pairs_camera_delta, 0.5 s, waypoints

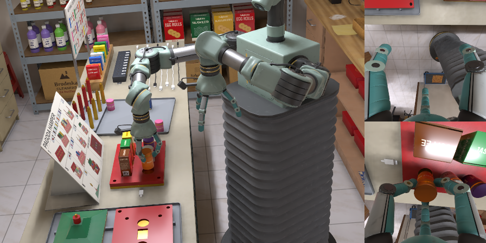R -132 122 1919, 8 87 49, 36 -48 80, 38, tips 0 -27 146, 25 14 147, -22 13 146. L 98 -20 1656, 8 87 49, -52 -38 77, 142, tips 0 82 147, 71 -41 147, -71 -41 147. Base. Camera 1124, -8 -87 -49

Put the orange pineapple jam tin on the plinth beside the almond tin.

R: position x=+1 y=+6 z=+4 rotation rx=-0.2 ry=-0.1 rz=+0.1 grip=-14 thumb thumb_x=+0 thumb_y=+11 thumb_z=-4 index index_x=-14 index_y=-9 index_z=-6 middle middle_x=+13 middle_y=-8 middle_z=-6 | L: position x=+0 y=+0 z=+0 rotation rx=+0.0 ry=+0.0 rz=+0.1 | base forward=+0 left=+0 turn_left=+0.0
